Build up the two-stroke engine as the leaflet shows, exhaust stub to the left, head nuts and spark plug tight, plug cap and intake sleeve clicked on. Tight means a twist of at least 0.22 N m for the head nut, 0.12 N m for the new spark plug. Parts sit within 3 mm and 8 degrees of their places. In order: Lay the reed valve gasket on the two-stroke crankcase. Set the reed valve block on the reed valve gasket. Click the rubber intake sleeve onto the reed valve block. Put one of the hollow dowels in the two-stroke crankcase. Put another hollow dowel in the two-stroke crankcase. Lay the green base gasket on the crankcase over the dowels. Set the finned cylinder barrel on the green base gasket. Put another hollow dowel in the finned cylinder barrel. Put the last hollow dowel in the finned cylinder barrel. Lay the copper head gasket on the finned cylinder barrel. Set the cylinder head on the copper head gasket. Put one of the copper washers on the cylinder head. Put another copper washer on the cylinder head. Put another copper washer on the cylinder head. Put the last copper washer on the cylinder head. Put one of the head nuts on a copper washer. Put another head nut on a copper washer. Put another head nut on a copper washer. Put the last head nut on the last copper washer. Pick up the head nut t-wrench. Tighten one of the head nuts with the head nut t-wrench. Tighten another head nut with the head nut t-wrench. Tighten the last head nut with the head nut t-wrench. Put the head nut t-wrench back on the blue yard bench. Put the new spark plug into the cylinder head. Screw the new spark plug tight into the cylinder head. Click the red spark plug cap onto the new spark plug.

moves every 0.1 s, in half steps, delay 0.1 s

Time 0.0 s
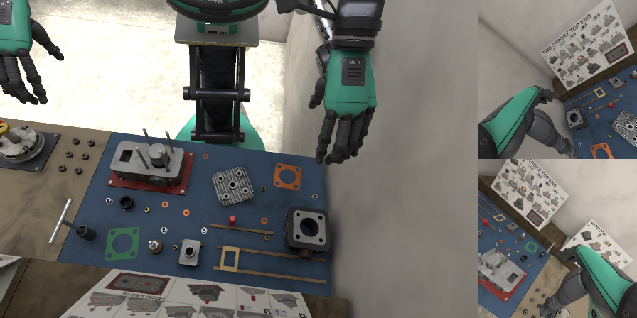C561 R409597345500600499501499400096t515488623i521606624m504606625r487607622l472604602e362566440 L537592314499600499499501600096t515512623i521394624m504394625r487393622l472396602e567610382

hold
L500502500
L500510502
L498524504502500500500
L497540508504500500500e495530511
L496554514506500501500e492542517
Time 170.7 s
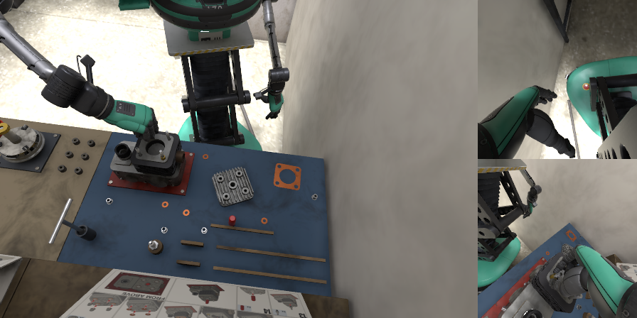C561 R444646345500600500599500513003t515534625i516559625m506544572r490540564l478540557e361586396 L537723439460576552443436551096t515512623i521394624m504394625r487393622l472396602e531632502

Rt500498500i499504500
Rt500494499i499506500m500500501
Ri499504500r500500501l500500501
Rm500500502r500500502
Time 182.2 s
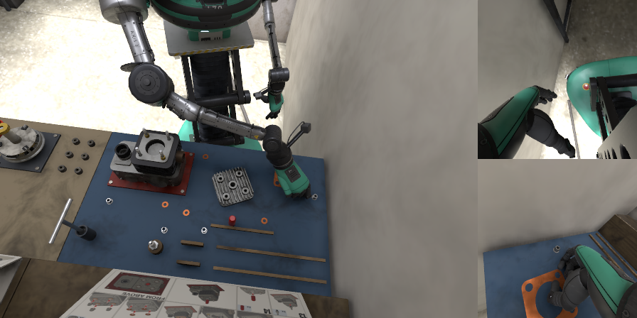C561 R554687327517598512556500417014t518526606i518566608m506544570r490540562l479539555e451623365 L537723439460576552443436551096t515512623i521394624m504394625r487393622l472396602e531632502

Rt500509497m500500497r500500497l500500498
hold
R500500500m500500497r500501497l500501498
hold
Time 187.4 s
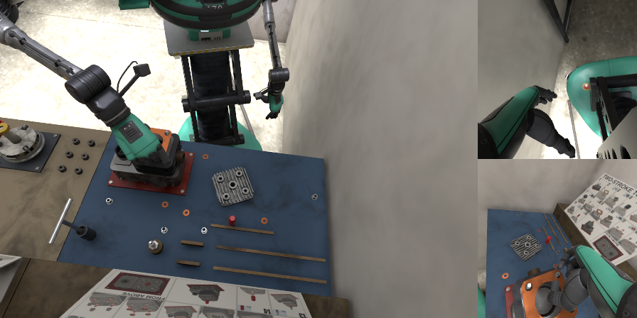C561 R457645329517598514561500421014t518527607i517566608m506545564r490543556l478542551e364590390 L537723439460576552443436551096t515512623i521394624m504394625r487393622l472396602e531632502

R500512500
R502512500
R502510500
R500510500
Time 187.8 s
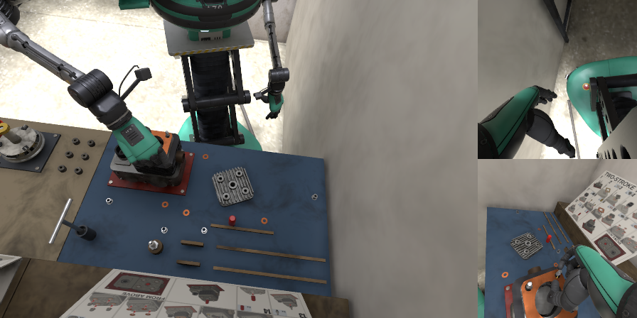C561 R457648329517598514562501421014t518527607i517566608m506545564r490543556l478542551e365591390 L537723439460576552443436551096t515512623i521394624m504394625r487393622l472396602e531632502

R500510500
R500510500
R500510500
R500510500
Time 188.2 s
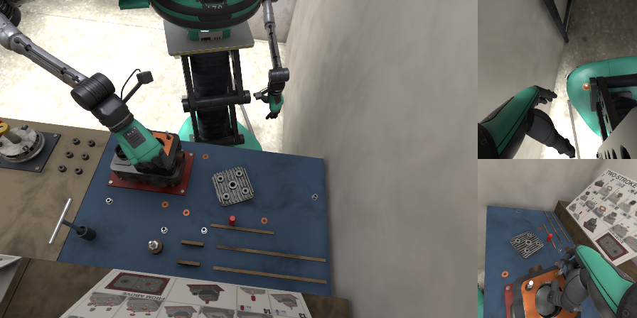C561 R457650329517598514562500421014t518527607i517566608m506545564r490543556l478542551e365591390 L537723439460576552443436551096t515512623i521394624m504394625r487393622l472396602e531632502

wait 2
Rt500503498
Rt500501499i501497499
Rt500499500i500501500
hold
Rt499498500i499502500
R500500500t499496500i499505500m500499503r500499502l500499502
Rt499497500m500499505l501498503
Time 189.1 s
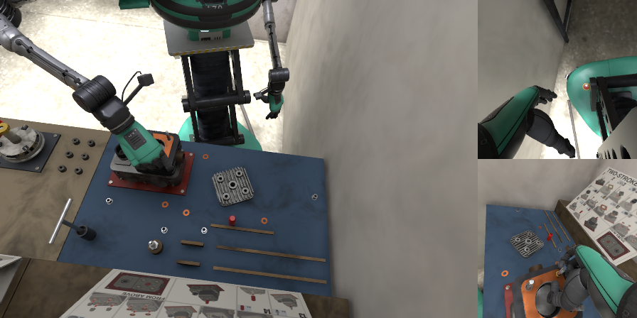C561 R457651329517598514561500421016t517525606i517568608m506545564r490543556l478542551e365592390 L537723439460576552443436551096t515512623i521394624m504394625r487393622l472396602e531632502

Rm500499506r500497503l501498503
Ri500500499m500500506r500497504l501498503
Rm500500505r500499506l501498503
Rr500501504l500500502
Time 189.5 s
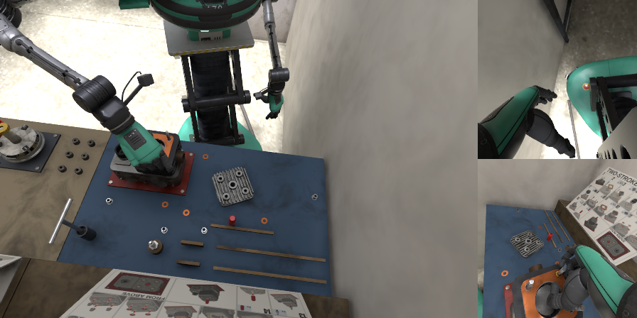C561 R457651329517598514561501421020t517522606i517571608m506544571r490539561l479539555e365592390 L537723439460576552443436551096t515512623i521394624m504394625r487393622l472396602e531632502

Rm500500502r500501503l500500502
Rr500500502
Rr500500502l500500502e498506500
R500492500
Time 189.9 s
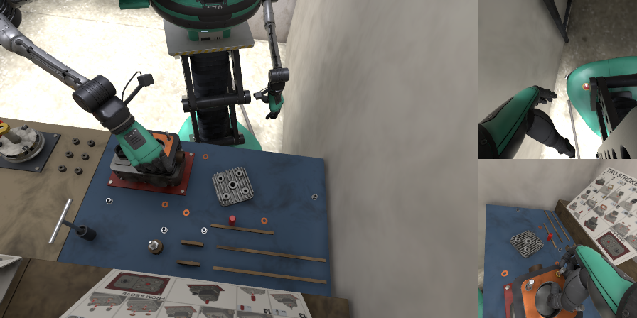C561 R457651329517598514561500421020t517522606i517571608m506544574r490540565l479539558e365592390 L537723439460576552443436551096t515512623i521394624m504394625r487393622l472396602e531632502

R500482502
R500462500l500500501
R500456502
R500454500
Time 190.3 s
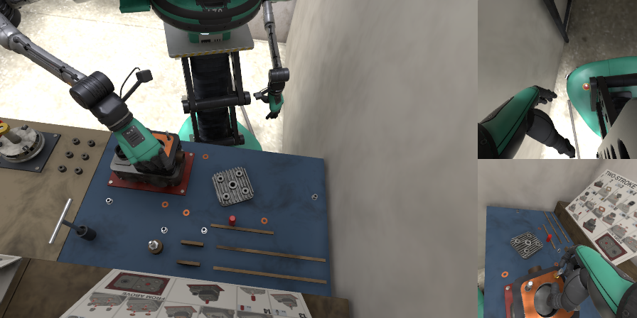C561 R457646329517598514561500421020t517522606i517571608m506544574r490540566l478539559e364591390 L537723439460576552443436551096t515512623i521394624m504394625r487393622l472396602e531633502

R500458500
R500472498
hold
R500498500
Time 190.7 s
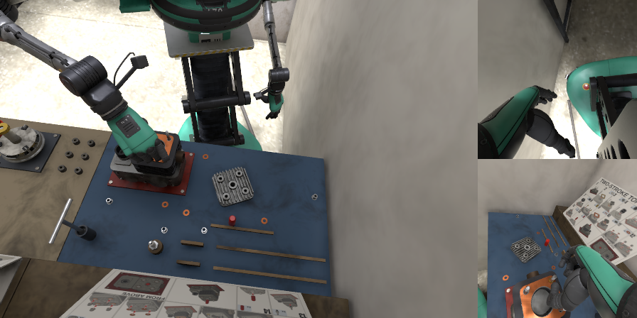C561 R457639329517598514561500421020t517522606i517571608m506544574r490540566l478539559e364590390 L537723439460576552443436551096t515512623i521394624m504394625r487393622l472396602e531633502

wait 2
Rt500498502i500504502m500500502
Rt501486511i499520507m499504513r500499506l501500502
Rt501468514i501537506m498532537r498514535l500502522
Rt499453503i503544500m498564537r496552548l496529544
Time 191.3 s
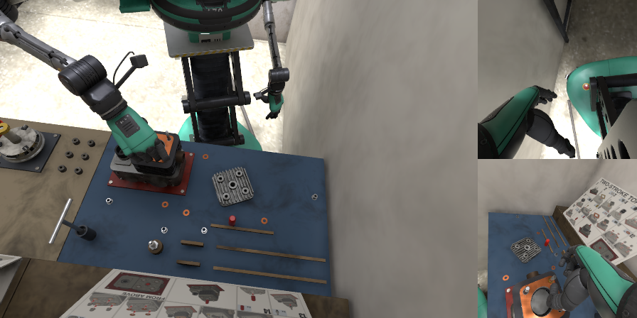C561 R457639329517598514561500421035t517514614i516584613m506545583r490539570l479538561e364590390 L537723439460576552443436551096t515512623i521394624m504394625r487393622l472396602e531633502

Rt497457490i505538492m499577518r495586529l491570533
Rt495473486m500553499r499575503l490579504
Rt499488491m500524494l492556480
Rm500510496r502513493l499523482
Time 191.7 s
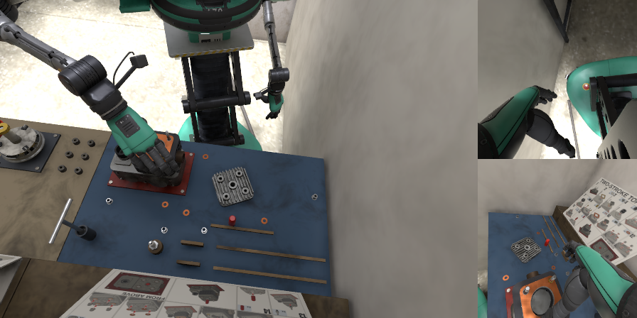C561 R457639329517598514561500421096t513467610i521628608m504624612r486624609l469612597e364590390 L537723439460576552443436551096t515512623i521394624m504394625r487393622l472396602e531633502

Rt502500500i500500501m500502501r501501500l502503497
R500488500t501509508i500494506m500494506r500493506l504495505
R502472500500502502500t500513510i500488510m500487510r500489509l502495505
R514468498498504502500t500511508i500488509m500494504r500490508l501495504
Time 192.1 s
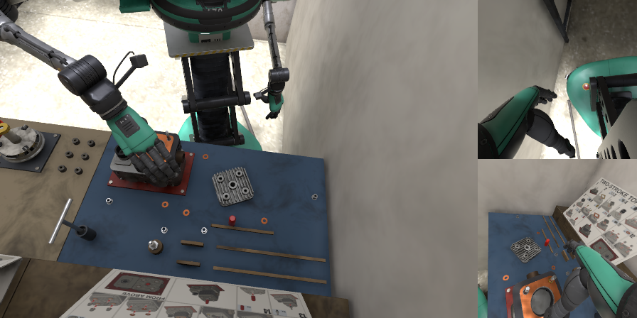C561 R457637329517598514561501421096t515469612i521626611m504624614r487625609l471619590e364589390 L537723439460576552443436551096t515512623i521394624m504394625r487393622l472396602e531633502

R531478498498506504500i500494505m500494504r500496504l500496504
R553502495497510506500t500499500i500499500m500499500r500497502
R576522491495512507500t500492494i500499500r500499501l500501500
R598538490493516509500t500498498i500498501m500499501l501499501
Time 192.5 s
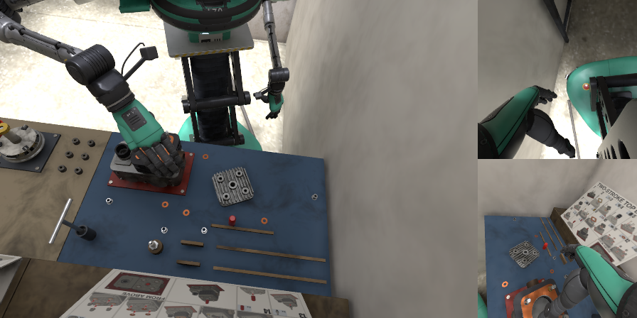C561 R465635328515598511557501418096t515476617i521617617m504617619r487618615l471615595e370595381 L537723439460576552443436551096t515512623i521394624m504394625r487393622l472396602e531633502

R614546490493518511500t500502500m500499501
R622552489492520513500t500504502
R620558489490520513500t500503502
R604570491491518511500t500505502i500497501m500498500e617546448
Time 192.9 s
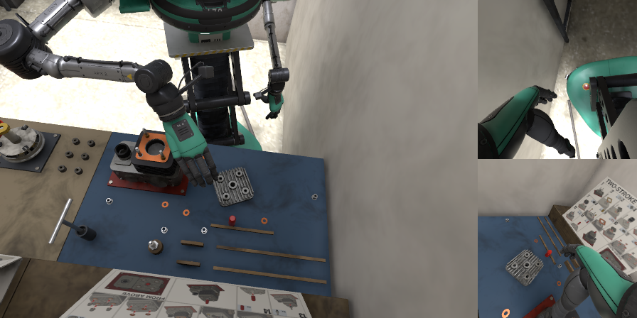C561 R489645326507600505545501411096t515476616i521616618m504617619r487617616l472614595e394608363 L537723439460576552443436551096t515512623i521394624m504394625r487393622l472396602e531633502

R581584494493514509500t500501501i501500500m500499500e597542470
R551592496495512507500i500501500e566540490
R524592499497508506500t500499500m500501500e538538505
R508574501498504502500e517528510
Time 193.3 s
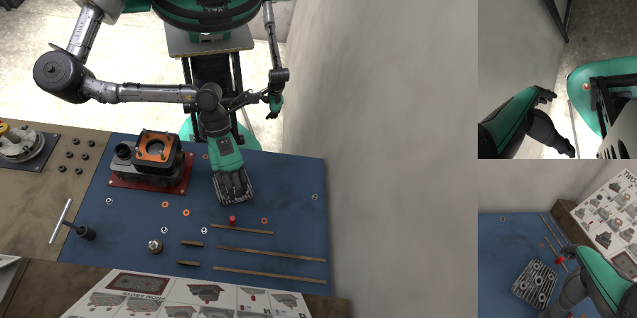C561 R503663324501600501536501407096t515478618i521616618m504616619r487617616l472614595e409616359 L537723439460576552443436551096t515512623i521394624m504394625r487393622l472396602e531633502

R502554500498502502500
R500530500
hold
hold
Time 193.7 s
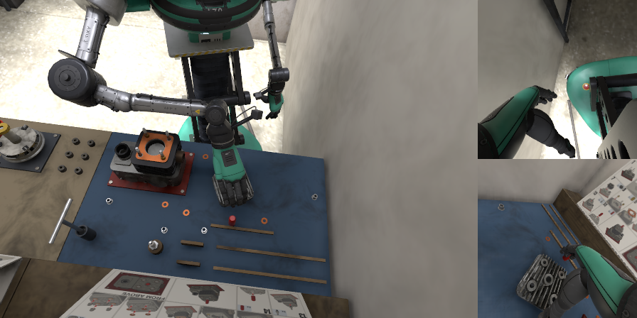C561 R504673324500600500534500406096t515478618i521616618m504616619r487617616l472614595e410619361 L537723439460576552443436551096t515512623i521394624m504394625r487393622l472396602e531633502

hold
hold
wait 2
R500512502
R502524502
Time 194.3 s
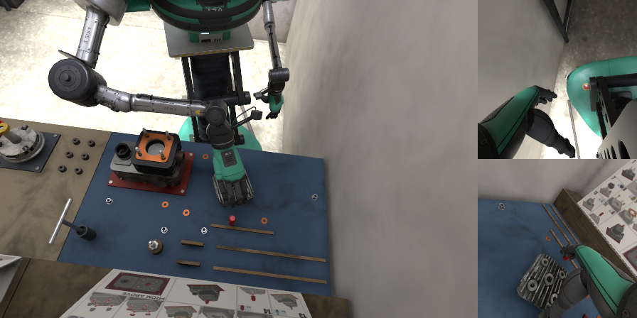C561 R504674324500600500534500406096t515478618i521616618m504616619r487617616l472614595e410619361 L537723439460576552443436551096t515512623i521394624m504394625r487393622l472396602e531633502

R502534502500500498500
R502534500
R500530500
R500520500
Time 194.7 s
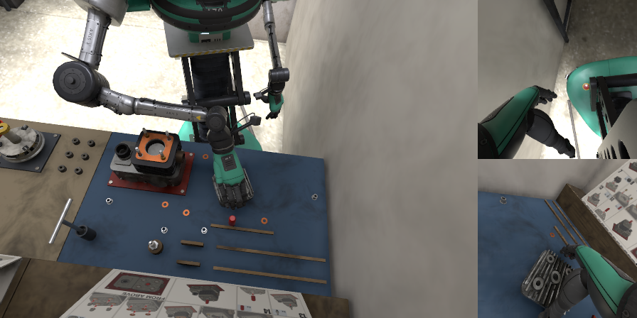C561 R504680325501600500535500406096t515478618i521616618m504616619r487617616l472614595e411622362 L537723439460576552443436551096t515512623i521394624m504394625r487393622l472396602e531633502

R500512502
hold
R500500500
Rt500503502i500495503m500498502r500496502l500497502
Rt500505503i500493504m500495503r500494504l500495504
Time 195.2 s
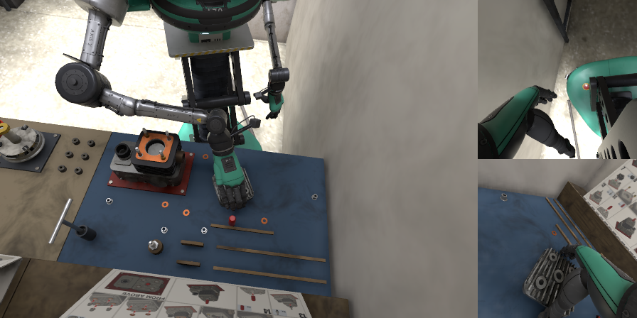C561 R504682325501600500534500406096t515478618i521616619m504616619r487617616l472614595e411622363 L537723439460576552443436551096t515512623i521394624m504394625r487393622l472396602e531633502

Ri500493504m500495503r500494503
Rt500505502i500493503m500495503r500494503l500495503
Rt500506503i500494503m500495503r500494503l500495504
Ri500499500m500495502l500494504
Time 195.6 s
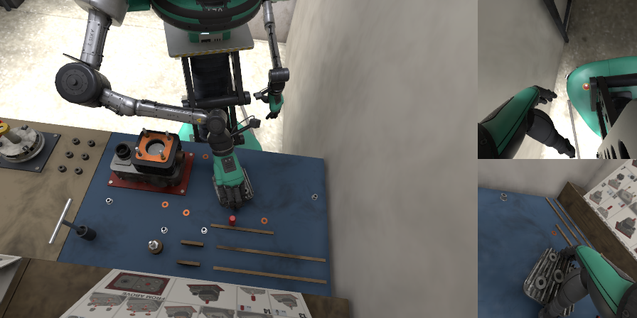C561 R504682325501600500534500406096t515484621i521608623m504610623r487610620l472607600e411622363 L537723439460576552443436551096t515512623i521394624m504394625r487393622l472396602e531633502

Rt500504502m500495502r500495501l500497502
Rt501501500m500495501r500495500l500497502
Rt501509503i500496502m500499500r500499500
Rt501524505i500488504m500495501r500497501
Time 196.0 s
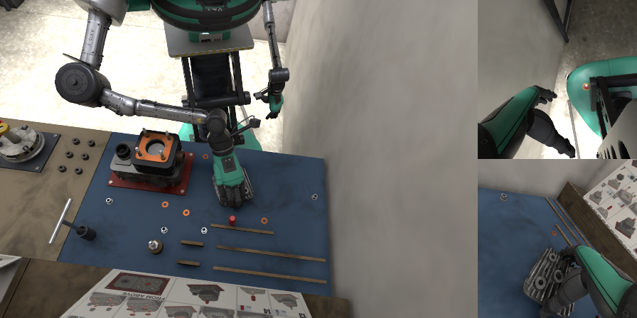C561 R504682325501600500534500406096t515485622i521608623m504607625r487605621l472601604e411622363 L537723439460576552443436551096t515512623i521394624m504394625r487393622l472396602e531633502

Rt501539505i500481505m500490501r500494501
Rt502543503i500478504m500488501r500493502
Rt502542503m500487501
Ri500479504r500493502
hold
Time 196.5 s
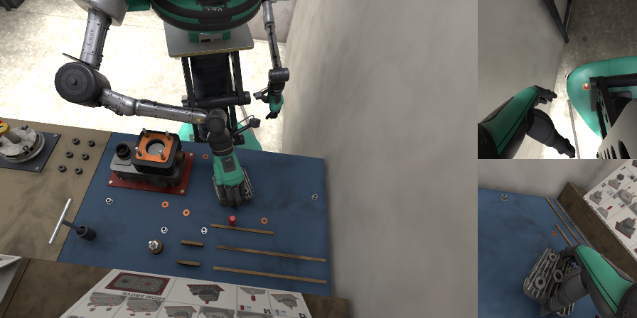C561 R504682325500600501535500406096t514489623i521607623m504607625r487605622l472602604e411622363 L537723439460576552443436551096t515512623i521394624m504394625r487393622l472396602e531633502

hold
R500500500
hold
R502496498
R502494498
R502490498
R500484500
R500482500
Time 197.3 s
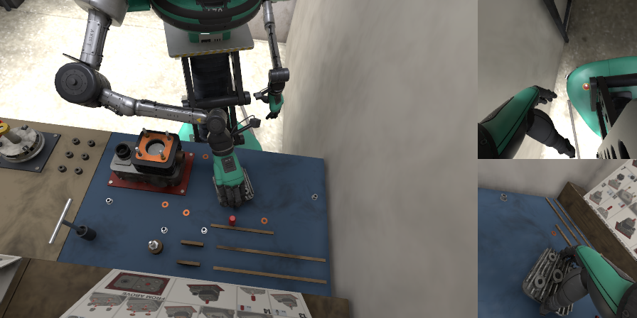C561 R504681325500600501535500406096t516490624i521607623m504607625r487605622l472602604e411622362 L537723439460576552443436551096t515512623i521394624m504394625r487393622l472396602e531633502

R500484500t500540503
R500484500
hold
R500492500
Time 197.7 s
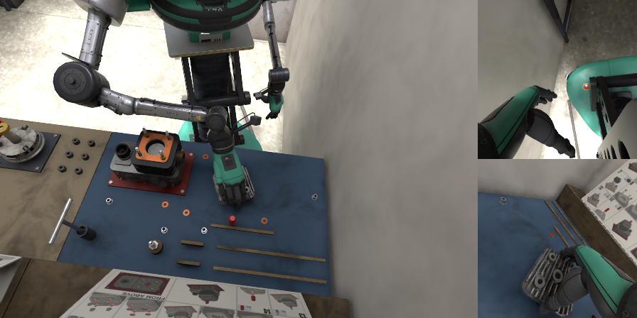C561 R504678325501600500534500406096t516489624i521607623m504607625r487605622l472602604e411621362 L537723439460576552443436551096t515512623i521394624m504394625r487393622l472396602e531633502

Rt499540503
hold
hold
R500482502498498500500e497488494
R500466502498496500500t498539503
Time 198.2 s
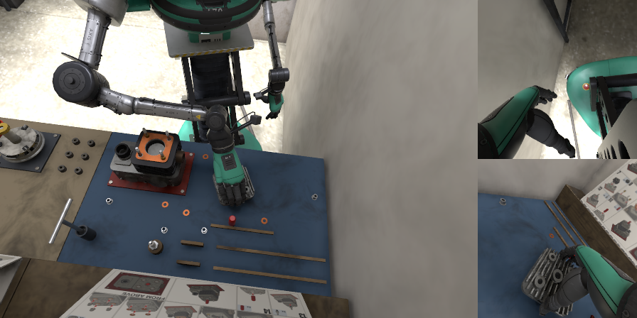C561 R504677325501600500535500406096t516489624i521607623m504607625r487605622l472602604e410620362 L537723439460576552443436551096t515512623i521394624m504394625r487393622l472396602e531633502

R500446500500494500500
R500434500502492500500
R500416500500490502500
R498406502500488502500e488460484
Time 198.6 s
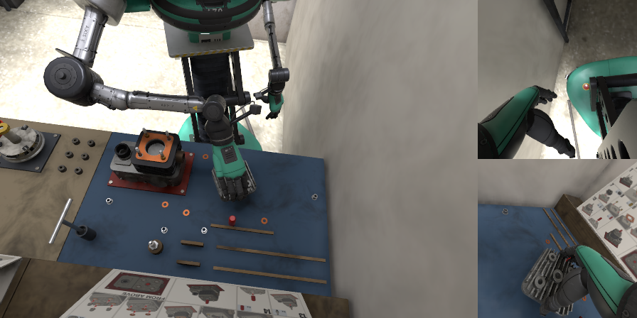C561 R504664325500600500540500408096t515489623i521607623m504607625r487605622l472602604e409615359 L537723439460576552443436551096t515512623i521394624m504394625r487393622l472396602e531633502

R492400503500484500500e482454486
R483400504500478500500e471454492
R469412508500474500500e458458501
R456428513500470500500
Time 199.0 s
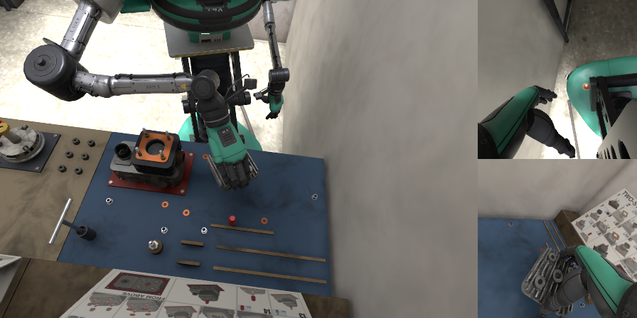C561 R501644326500600499553499415096t515490623i521607623m504607625r487605622l472602604e403606358 L537723439460576552443436551096t515512623i521394624m504394625r487393622l472396602e531633502

R442448515502466502500
R431458518502464500500t497539503i500479505r501492502
R425468519500462500500
R423474521500462500500
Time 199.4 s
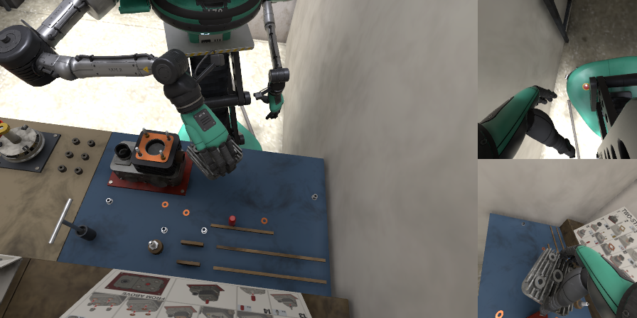C561 R487635329500600500573500432096t513489623i521607624m504607625r488605622l472602604e387600365 L537723439460576552443436551096t515512623i521394624m504394625r487393622l472396602e531633502

R423476519502462500500
R423478519502462500500
R423478519500460500500t500539503r500493502
R423476519502462502500
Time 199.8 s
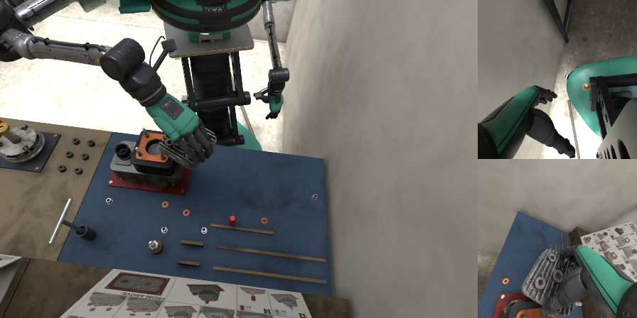C561 R471631333500600499590500456096t513489623i521606624m504606625r488605622l472602604e372594377 L537723439460576552443436551096t515512623i521394624m504394625r487393622l472396602e531633502

R425476519502464502500
R429478517502464500500
R440482515502468500500t501538503
R450488512502474500500
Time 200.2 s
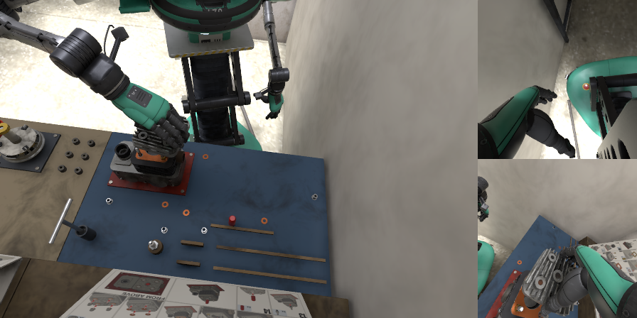C561 R456627337499600499598500480096t513489623i521606624m504606625r488605622l472602604e365589388 L537723439460576552443436551096t515512623i521394624m504394625r487393622l472396602e531633502

R465502508502480500500
R475516505502486500500
R488524502500490502500
R496522501500494502500
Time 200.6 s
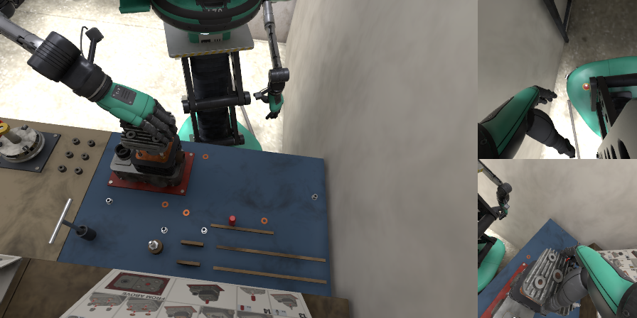C561 R450629338499600499600501492096t514490623i521607624m504606625r488605622l472602604e363588391 L537723439460576552443436551096t515512623i521394624m504394625r487393622l472396602e531633502

R500512500
R500502500
hold
hold
Rt501537503i499480504m501486501
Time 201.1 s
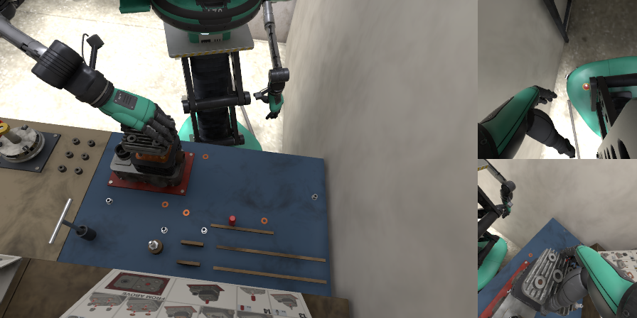C561 R450632338499600500600501493096t514490623i521607624m504606625r488605622l472602604e363588391 L537723439460576552443436551096t515512623i521394624m504394625r487393622l472396602e531633502

hold
hold
R500498500
R500504500500500498500
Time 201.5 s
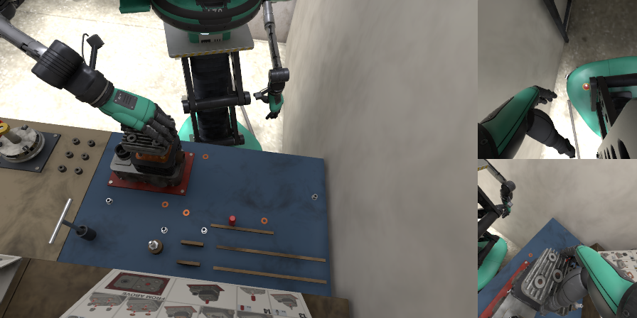C561 R450632338499600500600501493096t515490623i521606624m504606625r488605622l472602604e363588391 L537723439460576552443436551096t515512623i521394624m504394625r487393622l472396602e531633502

R500508500502502498500
R500508500502502498500
R500508498
R500508500500502498500
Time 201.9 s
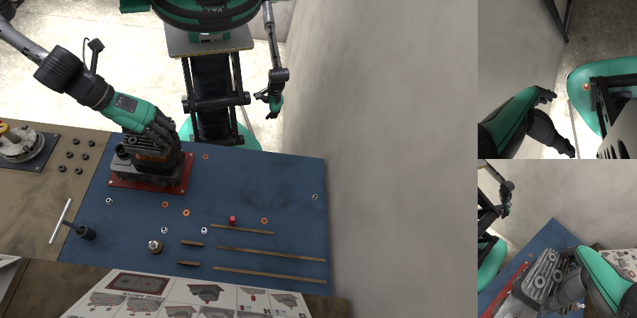C561 R450634338500600501600500492096t515490623i521606624m504606625r488605622l472602604e363588391 L537723439460576552443436551096t515512623i521394624m504394625r487393622l472396602e531633502

R500508500
R500508500
R500508500
R500508500
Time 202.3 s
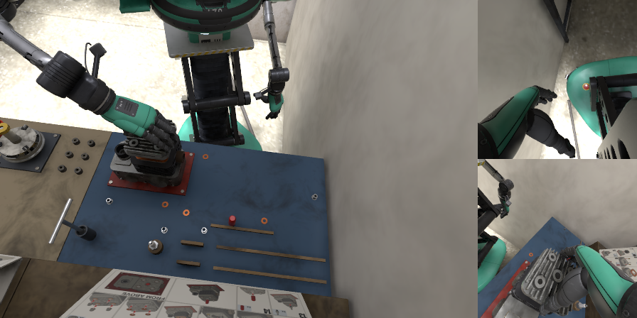C561 R450637338501600501600499491096t515490623i521606624m504606625r488605622l472602604e363589392 L537723439460576552443436551096t515512623i521394624m504394625r487393622l472396602e531633502

R500508500
R502508502
R502506502t499537503r499493501
R500506502
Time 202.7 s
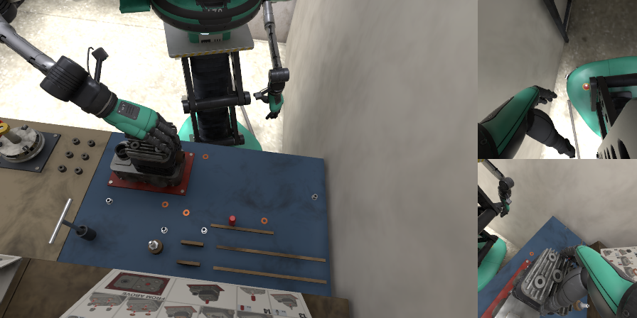C561 R450639338501600501600500491096t515490623i520606624m504606625r488605622l472602604e363589392 L537723439460576552443436551096t515512623i521394624m504394625r487393622l472396602e531633502

R500508500
R500508500
R500508500
R500508500
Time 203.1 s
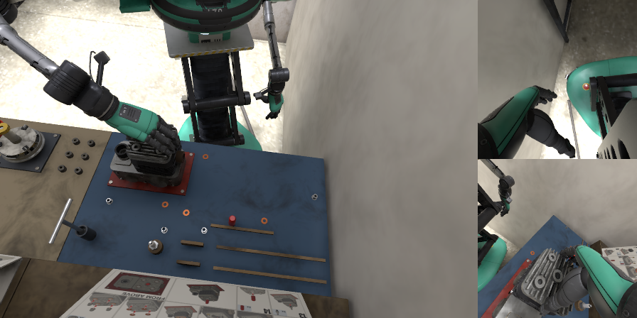C561 R450642338501600501600500491096t515489623i520606624m504606625r487605622l472602604e363590392 L537723439460576552443436551096t515512623i521394624m504394625r487393622l472396602e531633502

R502508500t498537503i500480504r501493502
R502508500
R500508500
R500508500
